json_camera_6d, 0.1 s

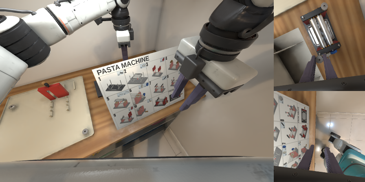R 136 30 301, 0 60 80, 33 75 -57, 37. L -59 -149 509, 0 61 79, -17 -78 60, 24. Base. Camera 488, 0 -61 -80
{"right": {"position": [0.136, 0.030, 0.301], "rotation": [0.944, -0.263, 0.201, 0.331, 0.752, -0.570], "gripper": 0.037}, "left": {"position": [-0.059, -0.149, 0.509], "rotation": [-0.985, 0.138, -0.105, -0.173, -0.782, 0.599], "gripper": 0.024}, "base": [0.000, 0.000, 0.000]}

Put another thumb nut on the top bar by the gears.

{"right": {"position": [0.136, 0.030, 0.301], "rotation": [0.944, -0.263, 0.201, 0.331, 0.752, -0.570], "gripper": 0.037}, "left": {"position": [-0.058, -0.144, 0.515], "rotation": [-0.985, 0.134, -0.106, -0.171, -0.782, 0.599], "gripper": 0.001}, "base": [0.000, 0.000, 0.000]}
